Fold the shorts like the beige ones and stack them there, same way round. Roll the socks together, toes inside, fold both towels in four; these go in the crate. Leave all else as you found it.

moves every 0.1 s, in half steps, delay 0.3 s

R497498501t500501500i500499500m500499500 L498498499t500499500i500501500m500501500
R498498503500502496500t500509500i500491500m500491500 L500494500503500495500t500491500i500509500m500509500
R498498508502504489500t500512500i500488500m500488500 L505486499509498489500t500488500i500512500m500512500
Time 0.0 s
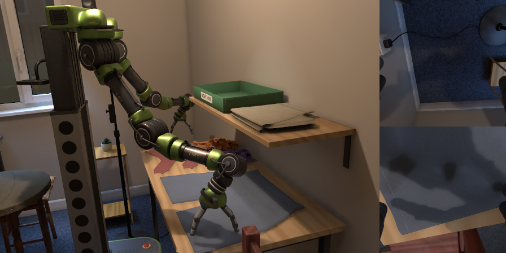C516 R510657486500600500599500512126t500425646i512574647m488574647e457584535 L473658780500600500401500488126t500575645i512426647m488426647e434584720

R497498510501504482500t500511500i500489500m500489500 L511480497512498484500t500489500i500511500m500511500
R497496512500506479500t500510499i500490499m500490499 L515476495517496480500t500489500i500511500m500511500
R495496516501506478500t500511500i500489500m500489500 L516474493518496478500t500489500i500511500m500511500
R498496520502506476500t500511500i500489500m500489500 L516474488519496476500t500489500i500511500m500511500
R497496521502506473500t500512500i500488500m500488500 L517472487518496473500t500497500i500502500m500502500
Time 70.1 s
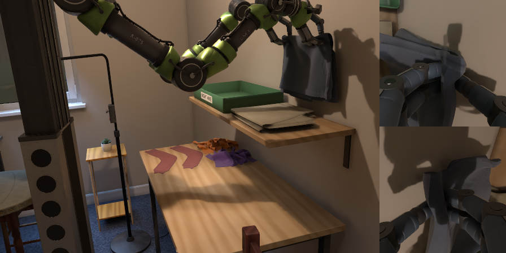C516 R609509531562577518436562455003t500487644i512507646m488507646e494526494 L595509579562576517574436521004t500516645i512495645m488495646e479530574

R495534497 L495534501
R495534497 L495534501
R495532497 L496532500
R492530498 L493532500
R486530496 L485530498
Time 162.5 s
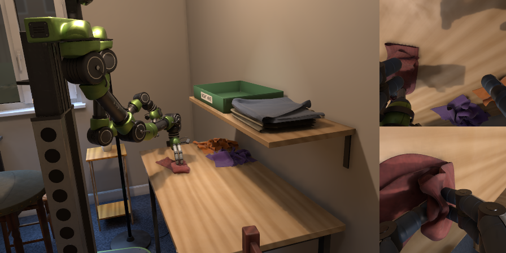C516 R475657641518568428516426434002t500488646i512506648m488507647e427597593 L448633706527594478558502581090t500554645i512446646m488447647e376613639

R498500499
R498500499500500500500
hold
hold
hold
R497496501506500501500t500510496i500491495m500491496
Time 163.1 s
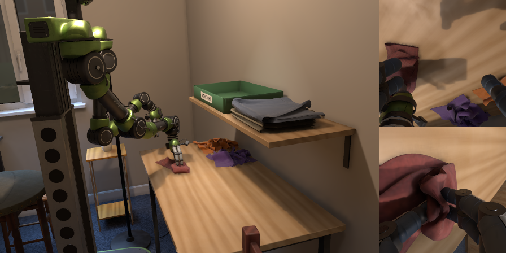C516 R474659641522562425517422440002t500488646i512506648m488507647e427594597 L448633706527594478558502581090t500554645i512446646m488447647e376613639

R498492503512500503500t500501498i500502498m500502498
R497492505516500505500t500491499i500514498m500513499
R496490507518500506500t500487500i500517499m500516499
R496492507518500506500t500487501i500517500m500516500
R497492505520500505500t500493501i500509500m500509500
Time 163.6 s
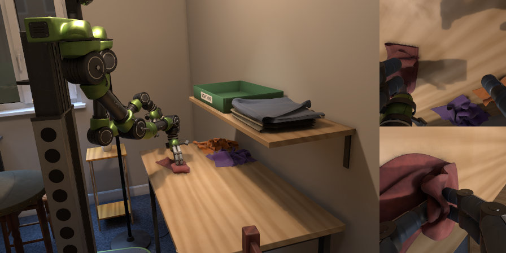C516 R474658642521565427518424437004t500487645i512508647m488508647e427594596 L448633706527594478558502581090t500554645i512446646m488447647e376613639

R497494505520500505500t500498500m500503500
R496494502520500505500
R497494505520500505500
R496494502519500507500
R498494503519500507500
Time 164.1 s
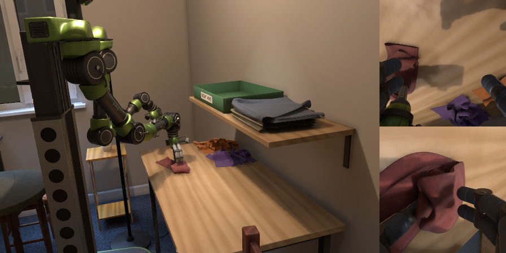C516 R474657644518576437520435427033t500475645i512524646m488524646e426598591 L448633706527594478559502581090t500554645i512446646m488447647e376613639

R497494501519500507500
R497496501514500504500
hold
hold
hold
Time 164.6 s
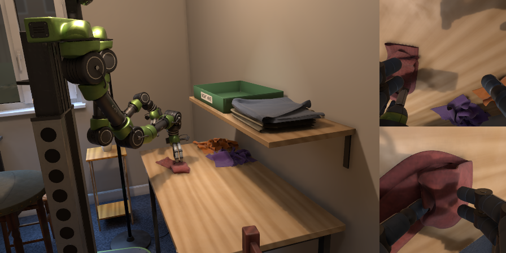C516 R473656645514585449523447418032t500475645i512524646m488524646e425601586 L448633706527594478559502581090t500554645i512446646m488447647e376613639

R498490503508500502500
R496482507516500505500
R496474507524500507500
R497470505528500507500
R497468501530500508500
R500466496530500508500
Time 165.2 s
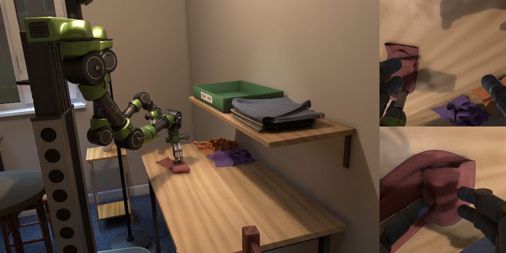C516 R473655646513588454524452416032t500475645i512524646m488524646e425602583 L448633706527594478558502581090t500554645i512446646m488447647e376613639

R502466485528500507500
R504466477525500508500
R506468466522500506500
R510470459520500505500
R509474457518500506500
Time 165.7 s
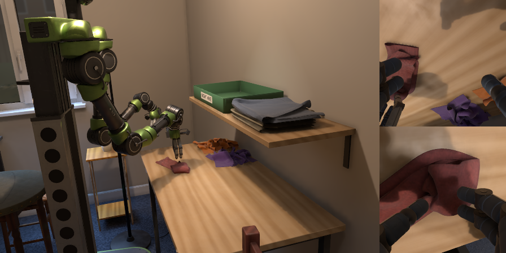C516 R473649647508596474526472408032t500475645i512524646m488524646e424606576 L448633706527594478559502581090t500554645i512446646m488447647e376613639

R510478459516500505500
R507486472
hold
hold
hold
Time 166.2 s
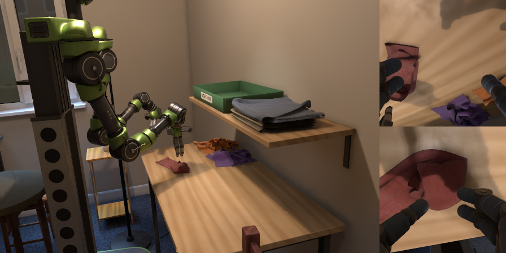C516 R475643640503599489527488405032t500475645i512524646m488524646e422609568 L448633706527594478559502581090t500554645i512446646m488447647e376613639

R496506502503500502500t500499500m500501500
R492514507506500501500
R489522510510500503500
R490526513512502503500
R490530513514500504500
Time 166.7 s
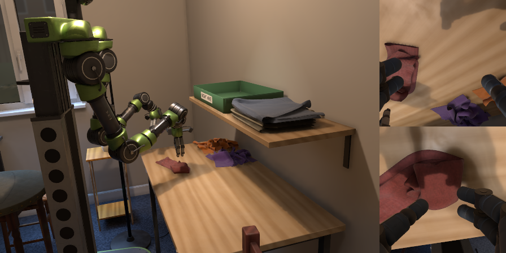C516 R475643638502600491527491404033t500475645i512524646m488524646e422610566 L448633706527594478558502581090t500554645i512446646m488447647e376613639

R491534511514500504500
R493536508514500504500
R495538504514500504500
R495540501511500502500
R496538500
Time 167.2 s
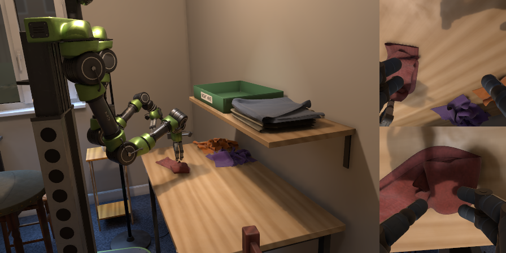C516 R473649641500600500527500404034t500474645i512524646m488525646e420611564 L448633706527594478558502581090t500554645i512446646m488447647e376613639

R498536499
R498534499
R498532499
R498526499
R498518499i500501500
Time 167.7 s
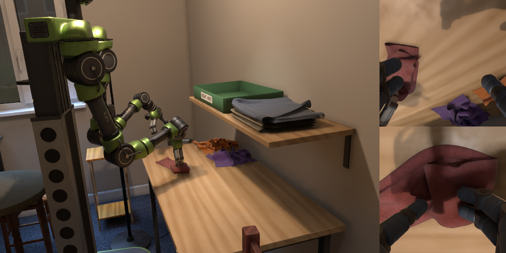C516 R473658642499600506527506404034t500474645i512524646m488525646e418612561 L448633705527594478558502581090t500554645i512446646m488447647e376613639

hold
hold
Ri500501501
hold
Rm500500501
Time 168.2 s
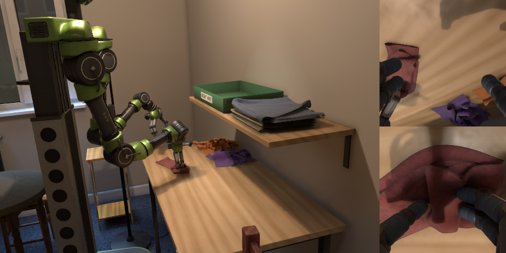C516 R473662642499600505527505404034t500474645i512524646m488525646e418612561 L448633705527594478559502581090t500554645i512446646m488447647e376613639

R499504497t500505500i500497501m500496501
R499504495
R500504493i500496500m500496500
R500504493t500505500i500495500m500495500
R500504493m500495500
R500504493t500505500i500496500
R500504493t500505500i500496500m500496500
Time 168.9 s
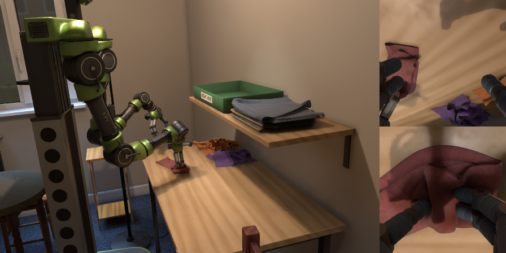C516 R473662641499600505527505404026t500479645i512521646m488521646e418612561 L448633705527594478559502581090t500554645i512446646m488447647e376613639

R500504493t500505500m500496500
R500504493t500505500i500497501
R500504493t500505500i500497501m500497501
R498504492t500505500i500496501m500497501
R498504492t500505500i500496500m500496501
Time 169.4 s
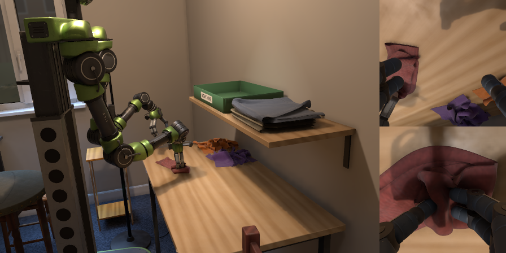C516 R474662640499600505527505404013t500485645i512516646m488516646e417612560 L448633705527594478558502581090t500554645i512446646m488447647e376613639

R500504493t500506500i500495500m500496500
Rt500506500i500495500m500495500
Rt500507499i500495500m500495500
Rt500502499i500494500
Ri500498499m500495500
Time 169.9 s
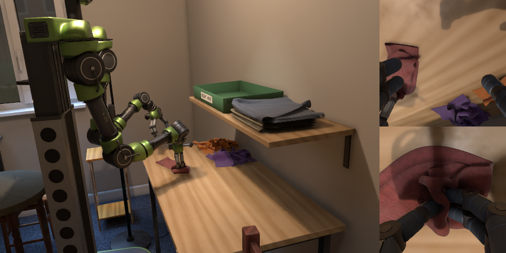C516 R474662639499600506527506404004t500491646i512511647m488511646e417612560 L448633705527594478558502581090t500554645i512446646m488447647e376613639

Ri500499499m500494500
hold
Rm500494500
Rt500507497i500496499m500496498
Rt500511495i500493497m500493496
Rt500515493i500490496m500491495
hold
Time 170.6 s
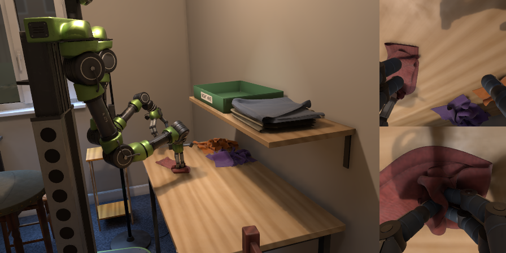C516 R474662639499600506527506404000t500490646i512509646m488506647e417612560 L448633705527594478559502581090t500554645i512446646m488447647e376613639

hold
Ri500492497
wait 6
R498494496502500501500
R498484496503500502500
R499474495
R500466493506500501500
R501464491506500501500
R501464487508500502500
R504466481506500501500
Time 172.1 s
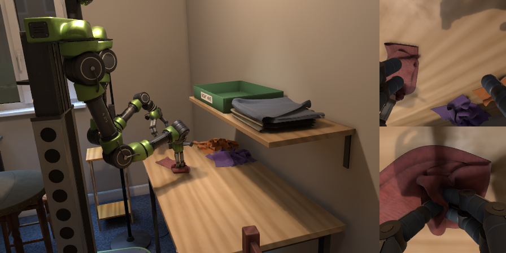C516 R474660639498600507527507404000t500492646i512508646m488506647e417612559 L448633706527594478559502581090t500554645i512446646m488447647e376613639

R505470475506500501500
R504476473506500501500
R504480473
R504488481503500502500
hold
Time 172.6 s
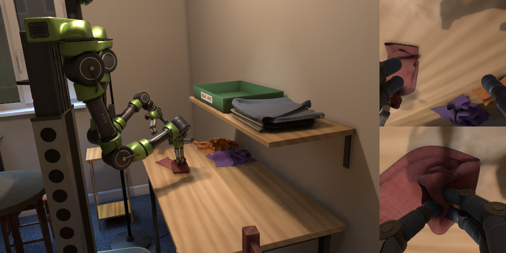C516 R475652636497599512527512405000t500492646i512508646m488506647e416613557 L448633706527594478558502581090t500554645i512446646m488447647e376613639

R499498497
R498498499
hold
hold
hold
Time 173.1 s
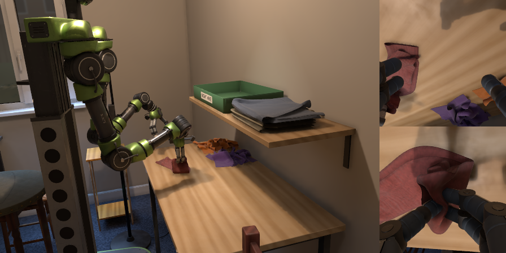C516 R475650633496599514527515405000t500492646i512508646m488506647e416613556 L448633705527594478558502581090t500554645i512446646m488447647e376613639

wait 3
R497502501493500496500
R499504502485498494500
R497506505476496493500
R496508507473496491500
R493510508470496492500
R495512509468496491500
R494516510465494489500
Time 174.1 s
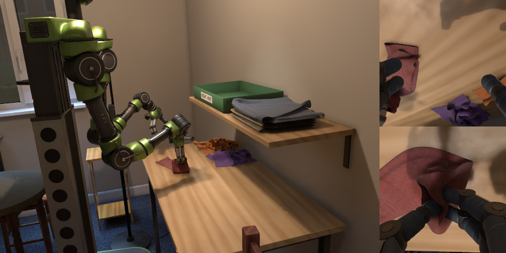C516 R475651633498600507528507404000t500492646i512508646m488506647e417612557 L448633705527594478558502581090t500554645i512446646m488447647e376613639

R493518512463494488500
R490522513463494488500
R491524516464494486500
R490526517466492487500
R489524519466492487500
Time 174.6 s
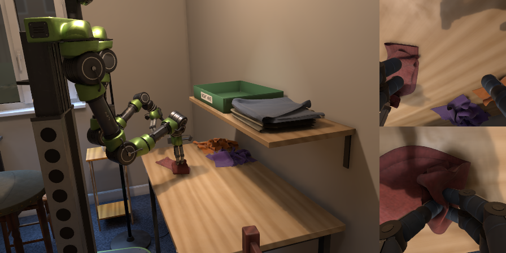C516 R475654635506598483531482407000t500492646i512508646m488507647e420610565 L448633706527594478558502581090t500554645i512446646m488447647e376613639

R488522521470492487500
R487520522474492489500
R487516522478492490500
R488512521482492492500
R490508513
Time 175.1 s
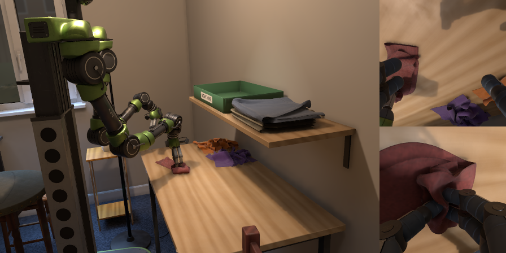C516 R473659638516589458533455417000t500492646i512508646m488507647e422607575 L448633706527594478558502581090t500554645i512446646m488447647e376613639

R494504506495498497500
hold
hold
hold
R497496501503500502500t500509495i500494497m500492496
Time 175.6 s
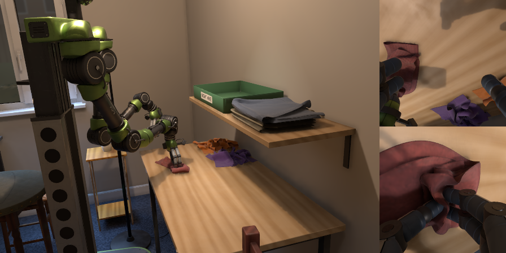C516 R471662642523583449534444425000t500493645i512508646m488507647e422604582 L448633706527594478558502581090t500554645i512446646m488447647e376613639

R496494502509500505500t500500498i500501499m500501498
R495492504511500504500t500489500i500509500m500510499
R495492504513500505500t500485500i500512500m500513500
R497492505513500505500t500486501i500512501m500513501
R496494502515500506500t500490501i500507501m500507501
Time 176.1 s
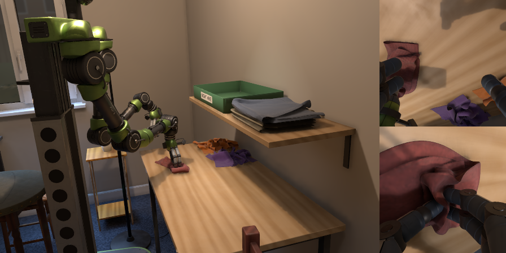C516 R471661642522584450535446423000t500492645i512509646m488509646e422604582 L448633706527594478559502581090t500554645i512446646m488447647e376613639

R498494503517500507500i500503500
R496494502517500507500t500496501
R496494502517500507500
R496494502515500506500t500498500
R496496502511500504500t500499500
